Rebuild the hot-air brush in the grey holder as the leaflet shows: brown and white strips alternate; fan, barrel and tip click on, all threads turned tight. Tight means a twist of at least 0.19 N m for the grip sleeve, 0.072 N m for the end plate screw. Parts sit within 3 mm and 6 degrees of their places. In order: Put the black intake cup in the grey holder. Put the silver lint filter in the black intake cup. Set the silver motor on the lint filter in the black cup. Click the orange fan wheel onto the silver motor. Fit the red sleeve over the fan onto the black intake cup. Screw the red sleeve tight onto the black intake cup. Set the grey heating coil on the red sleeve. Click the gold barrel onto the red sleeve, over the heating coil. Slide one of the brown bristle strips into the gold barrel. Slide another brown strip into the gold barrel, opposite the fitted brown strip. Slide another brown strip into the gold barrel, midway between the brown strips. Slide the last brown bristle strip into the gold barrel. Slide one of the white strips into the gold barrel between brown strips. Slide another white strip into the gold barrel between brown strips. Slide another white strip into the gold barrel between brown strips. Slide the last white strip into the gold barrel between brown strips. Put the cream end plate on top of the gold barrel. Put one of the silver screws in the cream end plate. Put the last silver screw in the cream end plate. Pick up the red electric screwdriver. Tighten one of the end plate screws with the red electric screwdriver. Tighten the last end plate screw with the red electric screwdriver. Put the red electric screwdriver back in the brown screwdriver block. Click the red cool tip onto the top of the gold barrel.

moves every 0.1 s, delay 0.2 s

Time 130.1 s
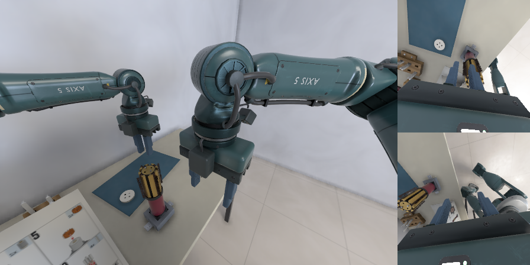C529 R504557296500600500581500441063e577510311 L450566341500600500596500472024e402511285 E491529

L449522488501477500500
L449521486500477500500
L449521486500477500500
L449521487500477500500e475510473
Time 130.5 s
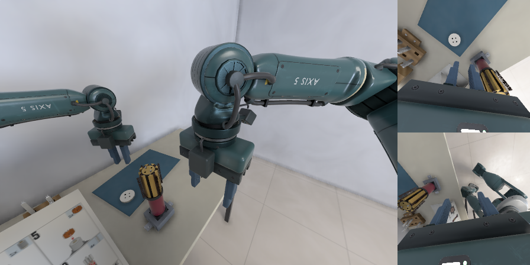C529 R504557296500600500581500441063e577510311 L429576338500600500600500507024e389516277 E491529

L450521487500477500500e477510472
L450521487500477500500e479511472
L450522486500477500500
L449521487500477501500
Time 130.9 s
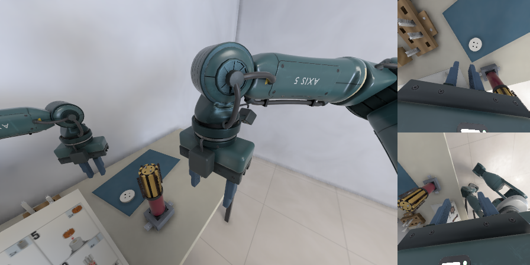C529 R504557296500600500581500441063e577510311 L408585332501600500592499540024e378521265 E491529

L449521486499477501500
L449521487500477500500
L450521487500477500500
L457519489500480500500
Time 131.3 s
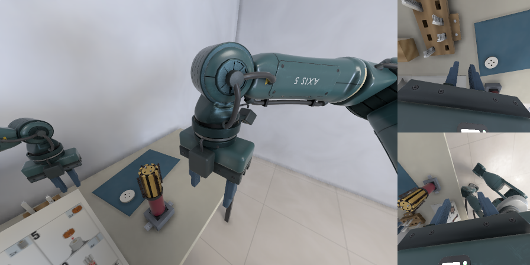C529 R504557296500600500581500441063e577510311 L386594325500600500573500568024e371527254 E491529

L466514491500484501500e496504490
L480508495500491501500
hold
hold
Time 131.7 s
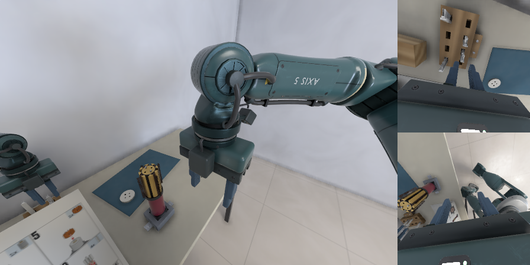C529 R504557296500600500581500441063e578510311 L371601321500600500554500584024e368531248 E491529

hold
hold
L500507500
L500514501
L500518501
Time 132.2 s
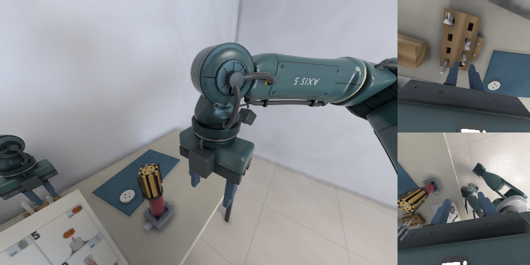C529 R504557296500600500581500441063e577510311 L369602321500600500552500585024e367531247 E491529

L501516500e499511501
L501510499
hold
L500499501
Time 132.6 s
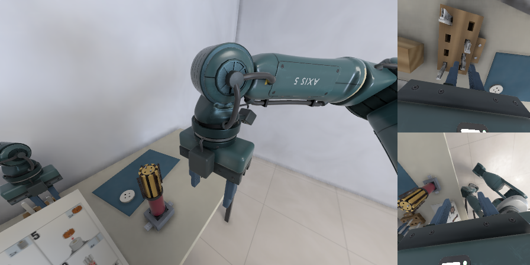C529 R504557296500600500581500441063e577510311 L369608321499600500552500585024e367534248 E491529

L500499501500500500476
L500500500
L500501500
hold
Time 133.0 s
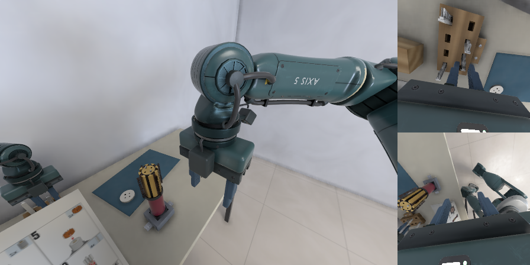C529 R504557296500600500581500441063e577510311 L369609321500600500552500585021e367535248 E491529

hold
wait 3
L500492500
L500483500
L500475500
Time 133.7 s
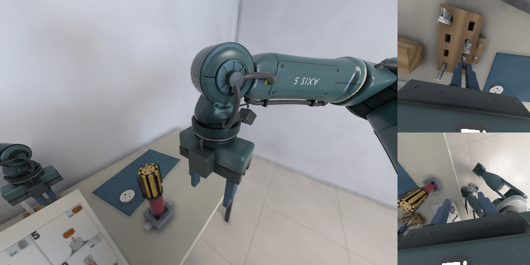C529 R504557296500600500581500441063e577510311 L369609321500600500552500585010e367535248 E491529

L502472499
L512466496500504500500
L524462493500507500500
L536463489500510500500
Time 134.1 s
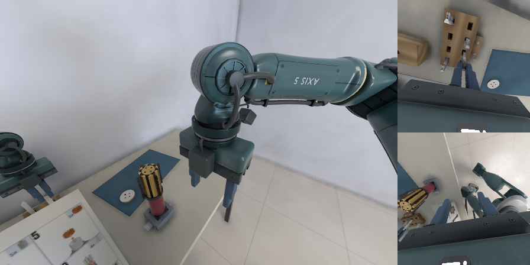C529 R504557296500600500581500441063e577510311 L370598320500600500552500585010e367533246 E491529

L544468486499511500500e501488496
L547471485499512500500
L548472485500512500500
L548472485500512500500
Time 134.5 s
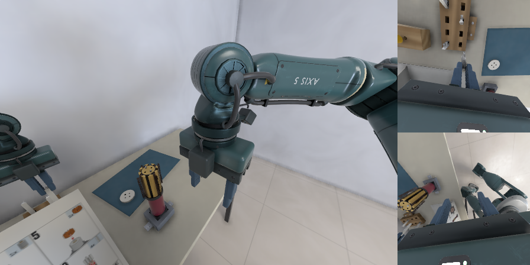C529 R504557296500600500581500441063e577510311 L383585317500600500563500578010e367529243 E491529

L549472486499512499500
L549471489499513499500e509481514
L549471494499513500500e513476519
L549471501500512500500e518474526
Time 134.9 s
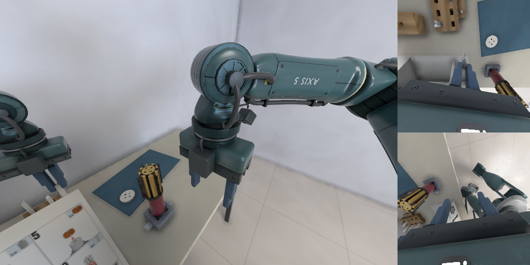C529 R504557296500600500581500441063e577510311 L404572311499600501575500566010e368524245 E491529

L549472508499512499500e522475531
L548472514499512499500e527475533
L548472516500512499500e531476533
L547471517500512500500
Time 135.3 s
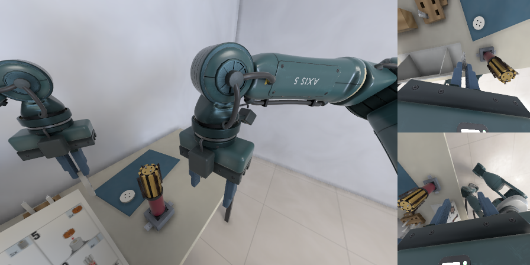C529 R504557296500600500581500441063e577510311 L424560311499600500586500551010e375514255 E491529

L547471517500512500500
L547473518500513500500
L545477517501512499500e538484525
L535495512501511499500e527493519
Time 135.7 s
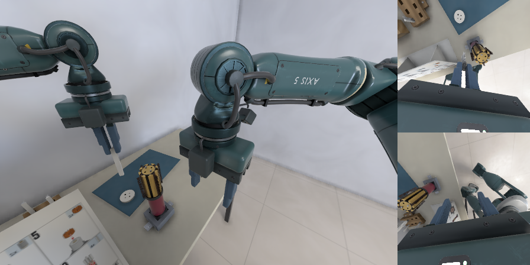C529 R504557296500600500581500441063e577510311 L447546320499600499594501533010e389504269 E491529

L522514507500509500500e514503513
L509516504500506500500e505506508
L502507502e500502502
hold
